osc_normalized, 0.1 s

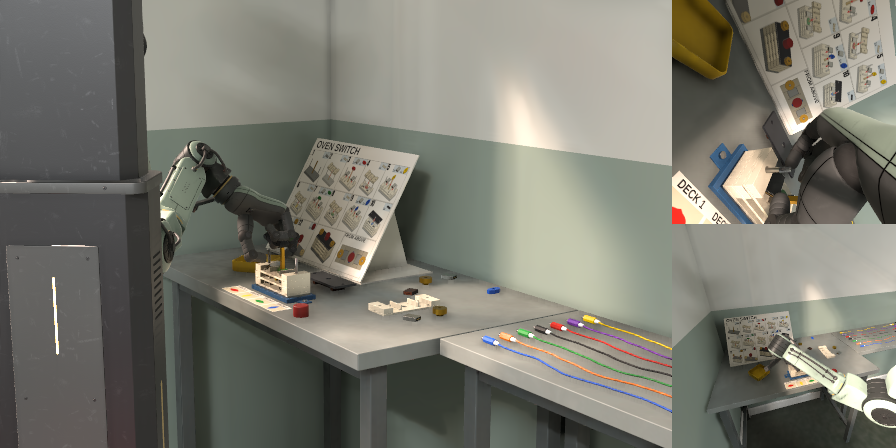R 554 -209 63, -40 -33 -86, 60 -80 2, 19, tips 22 30 129, 23 83 130, 8 52 89, -14 48 80. Base. Camera -1562 -491 545, 98 7 -19, 7 -100 0

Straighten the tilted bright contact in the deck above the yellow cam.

[0.000, 0.000, -0.014, 0.000, 0.000, 0.000, 0.67, 0.000, 0.000, 0.000, 0.000, 0.000, 0.000, 0.000, 0.000, 0.000, 0.000, 0.000, 0.000, 0.000, 0.000, 0.000]
